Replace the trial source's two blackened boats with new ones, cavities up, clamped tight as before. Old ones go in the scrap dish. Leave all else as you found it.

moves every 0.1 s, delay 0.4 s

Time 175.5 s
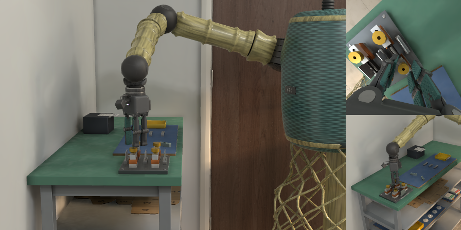C509 R471585622500600500459500591033e493483732

R500500500501554500500e506485491
R500499500501553500500
R501500500500554501500e508483490
R500499500500555501500
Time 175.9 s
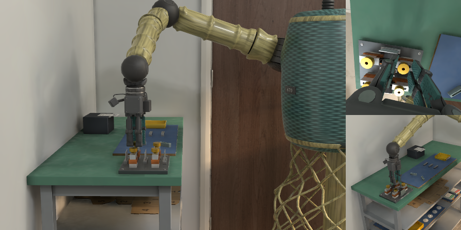C509 R471585622500600500536500593033e495477728

R500499500500556500500e509482487
R500499500500556500500
R501500500501556500500e511481483
R501500500501556500500
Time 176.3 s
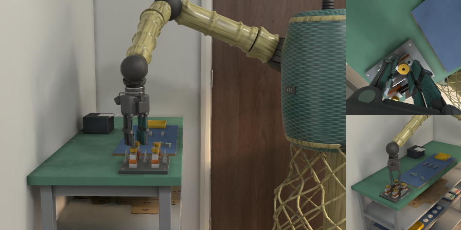C509 R471585622500600500592500539033e498469724

R500499499500556500500e514480481
R500499500500557501500
R500500500501558501500e517480476
R500499499501558500500
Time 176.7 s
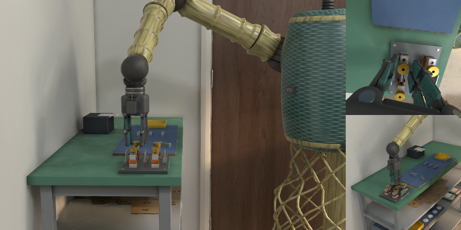C509 R471585622500600500591500458033e503461717

R500500500500559500500
R500499500500559501500e522481472
R501499500500558501500
R501500500500558500500
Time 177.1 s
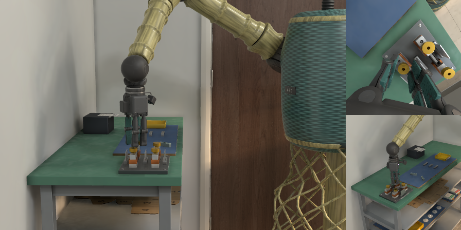C509 R471585622500600500528500404033e510452706

R500500500501559500500e524487468
R500500500501559500500
R500499500500558500500
R501499500500558500500e525493467
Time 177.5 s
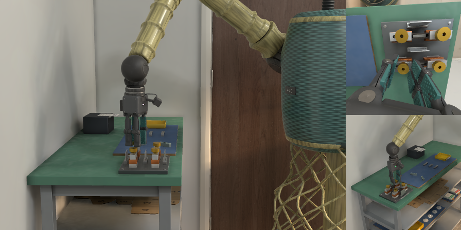C509 R471585622500600500445500417033e520444694

R500499500501558501500
R500500499501558501500e525498466
R501500499500547500485
R500500500500525500500
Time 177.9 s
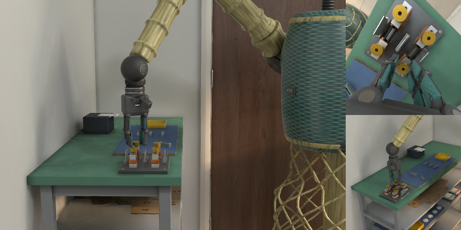C509 R471585622501600500401500489033e530441680

hold
hold
hold
hold
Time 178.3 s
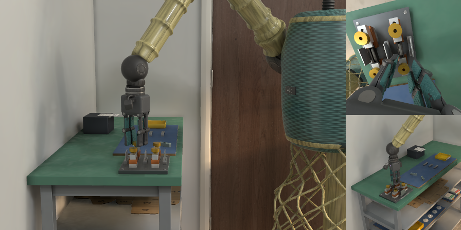C509 R470585622500600500420500560024e538440669

R500500500500475500500
R500500500500451500500e479500528
R500500500499442499500
R500500500499442499500
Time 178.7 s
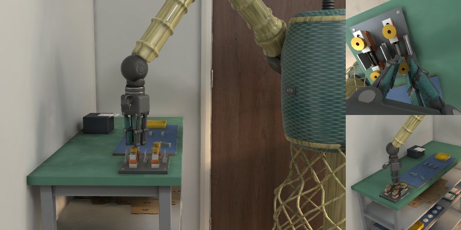C509 R470585622500600500421500561022e538440669

R500500500499441499500e472507537
R501500500499441499500
R500500500499441499500e472512537
R500500500500442499500
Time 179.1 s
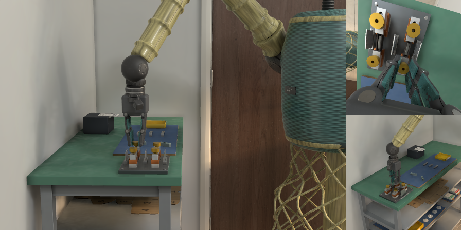C509 R471585622500600501401500487022e530441681

R501500500500442499500e474517534
R501500500499442499500
R501500500499442499500e476520532
R500500500500442499500
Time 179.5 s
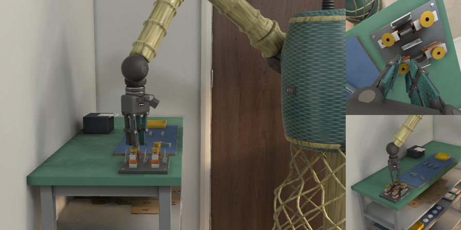C509 R470585622500600501446500416022e519445695

R500500500500441499500e479523528
R501500500499441499500
R500500500499442499500e483523524
R500500500500444499500
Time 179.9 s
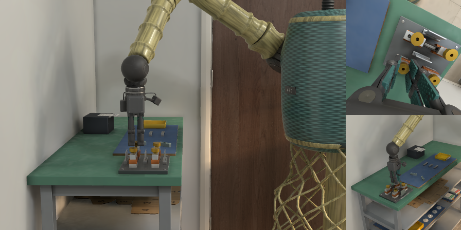C509 R471585622500600501530501404022e509453708

R500500500500444499500e486522520
R500500500499444500500
R500500500499444499500e488521517
R500500500500445499500e489522516
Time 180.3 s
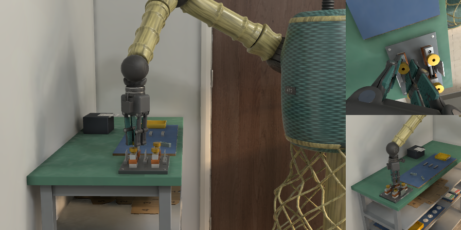C509 R471585622500600501592500460022e503462718

R500500500500445499500
R500500500499446499500e492518512
R500500500499447500500e492518511
R500500500500447500500
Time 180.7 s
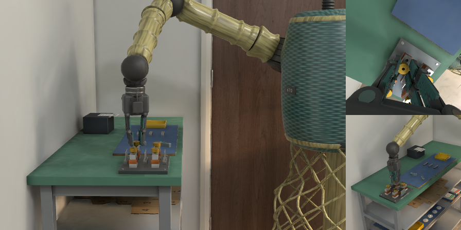C509 R471585622500600501591500541022e498471725

R500500500500447500500e494516508
R500500500500446499500
R500500500500446499500e495515508
R500500500500447499500
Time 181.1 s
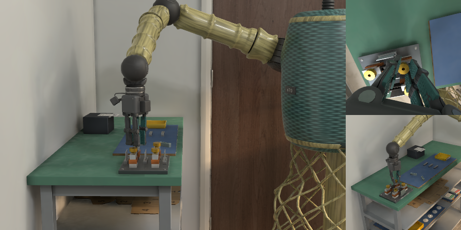C509 R471585622500600500535500594022e495478729

R500499500499447500500e496513507
R500498500499447500500
R500497500500447499500e497512506
R501498500500462499500
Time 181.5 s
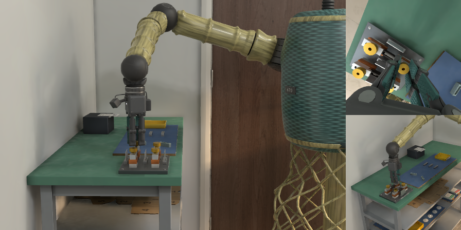C509 R470585622500600501457499590021e492484732

R501500499500483500500
R501500499
hold
R501500500500501500500
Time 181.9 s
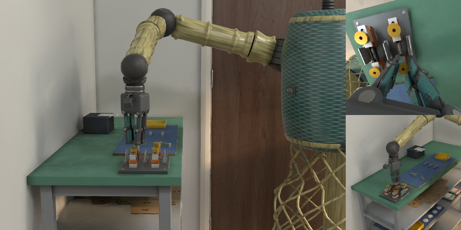C509 R470584622500600500409500541021e491489735

R501494502500506500500
R503486504500513500500
R506487508500526500500e503489509
R509496514500540500500e503490511
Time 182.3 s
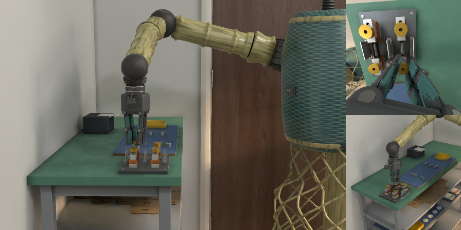C509 R471584622500600500408500538021e491489735

R509502517500548500500e504488512
R509503517500550500500e505486510
R510502516501550500500e506484509
R510503516501549500500e506485509
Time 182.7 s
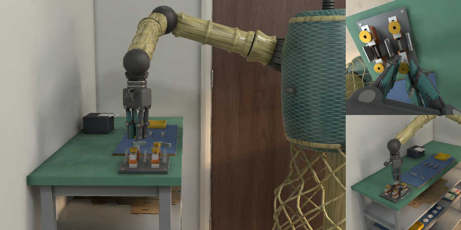C509 R473580626500600500428500570021e493484738

R509502517500550500500e507483509
R510503518500551500500e507484509
R511502517500552500500e507484508
R510503517501552500500e507483507
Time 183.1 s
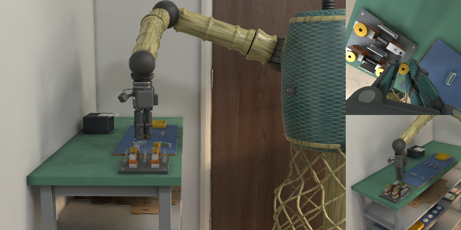C509 R477582633500600500493500600021e495478742

R510503517501552500500e508482505
R510504517500552500500e509482505
R510506517500553500500e509482503
R510511517501552500500e508484500
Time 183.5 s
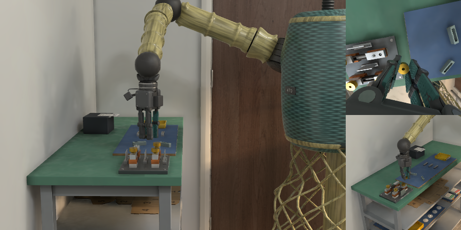C509 R481583641500600500565500576021e498471746

R509517515501545500500e505489496
R506523510500531500500e500498493
R503522505500517500500e497504493
R501518502
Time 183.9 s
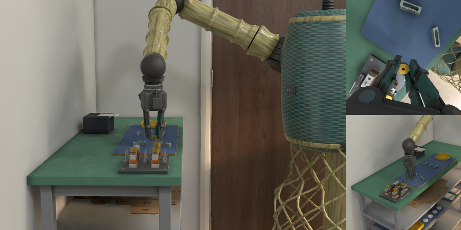C509 R485586648500600500600500509021e502463747

R501510500
R501504500
hold
hold
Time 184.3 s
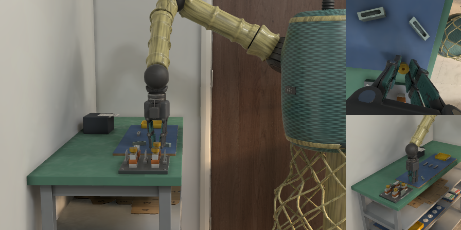C509 R487596651500600500598500479021e501464745

hold
R500500500500500500512
hold
hold
hold
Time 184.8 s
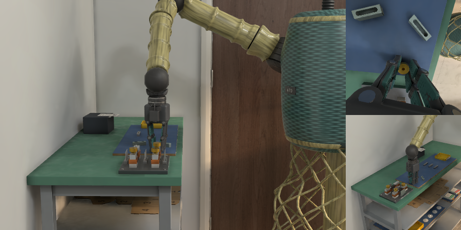C509 R487597651500600500598500479021e501464744

R500498499
R500489499
R500478499500503500493
R498475494500518500500e508484499
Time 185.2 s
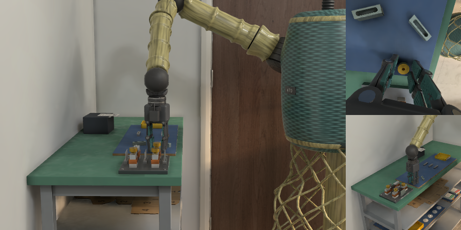C509 R487597651500600500598500479034e501464744

R494479488500536500500e509482487
R491488485501545500500e508483477
R490493484501547500500e508484473
R491495484500548501500e509484471
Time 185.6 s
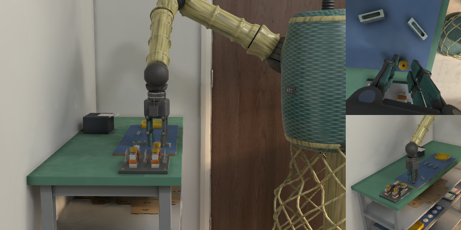C509 R487589650500600500595500468027e503460745

R492495485500549501500e510484470
R491495485500549500500e511484470
R491496485500548500500e512485468
R491496485500548501500e514486468
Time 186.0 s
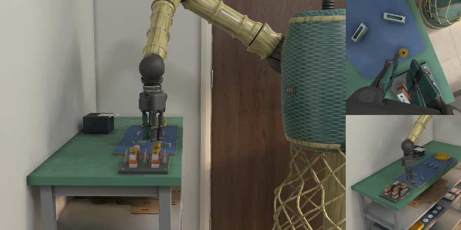C509 R483586644500600500553500415027e507453734

R491495485500548501500e515486467
R491495485500548500500e515487466
R491495484500548500500e516488466
R491496484500548500500e516490466
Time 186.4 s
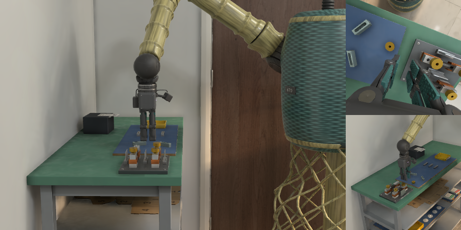C509 R479584637500600500483500401027e512446721

R492496485500548501500e517491465
R491496485501548501500e518493465
R492499486501547500500e517497465
R493509489500534500500e509503471
